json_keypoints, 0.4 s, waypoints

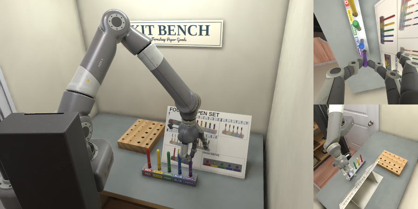R 288 -402 155, 4 -3 -100, 85 -52 5, 9, tips 0 -19 175, 30 95 176, 0 14 177, -30 94 176. Base. Camera -603 -365 875, 89 10 -45, 8 -100 -6
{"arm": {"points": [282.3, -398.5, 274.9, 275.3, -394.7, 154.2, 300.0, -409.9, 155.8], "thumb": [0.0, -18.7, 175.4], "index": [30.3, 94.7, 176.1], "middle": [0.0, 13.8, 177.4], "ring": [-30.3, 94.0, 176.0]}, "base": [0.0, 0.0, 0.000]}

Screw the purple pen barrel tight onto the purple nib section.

{"arm": {"points": [286.3, -396.3, 273.6, 285.5, -392.9, 153.2, 288.4, -412.7, 154.3], "thumb": [0.0, -10.8, 172.0], "index": [30.3, 94.5, 176.1], "middle": [0.0, 0.0, 171.3]}, "base": [-0.1, -0.1, 0.000]}
